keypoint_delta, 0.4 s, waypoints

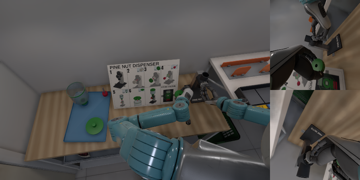R 391 697 466, -14 0 99, -30 95 -4, 8, tips 16 35 124, 21 58 125, 4 59 125. L 243 714 431, -14 82 56, -70 31 -64, 44, tips 16 -16 124, 21 -75 125, 5 -75 125. Base. Camera 836, -2 84 55, 100 3 0

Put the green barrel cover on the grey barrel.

R500500504497504499503496501t500501500i500500500m500499500 L501499501509497507488507489t502470493i500521495m501511497 B500500500
